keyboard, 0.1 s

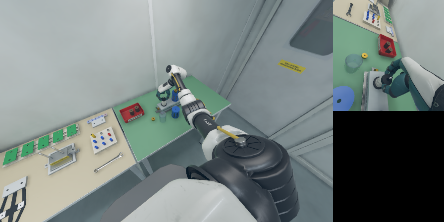R -21 586 607, 0 100 0, -100 0 -6, 27, tips 16 26 124, 23 67 125, 6 67 124, -10 40 65, -21 39 58. Base. Head -34 50. Camera 701, 0 77 64, 100 0 0

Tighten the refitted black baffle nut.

> s1 e7 x17 thumb 1 4 -3 index 0 -2 -1 middle 0 -2 -1 ring 0 0 -1 little 0 0 -1
